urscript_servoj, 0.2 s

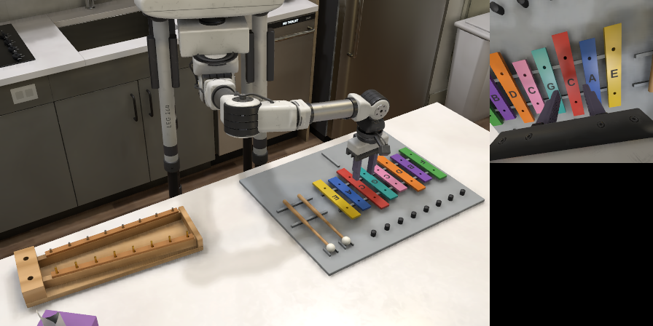R joints 1 105 -92 107 -76 83 83, 524 387 75, 0 0 -100, 39 -92 -1, 43. Torso joints 637. Base. Camera 1746 -128 1041, -80 11 -59, 14 99 0
servoj([0.0111, 1.8361, -1.6081, 1.8746, -1.3260, 1.4523, 1.4416])
rq_move(155)
set_torso([0.637])
set_base([0.000, 0.000, 0.0000])

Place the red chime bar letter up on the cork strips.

servoj([0.0060, 1.8233, -1.6326, 1.8796, -1.3480, 1.4350, 1.4514])
set_base([0.000, 0.000, 0.0001])
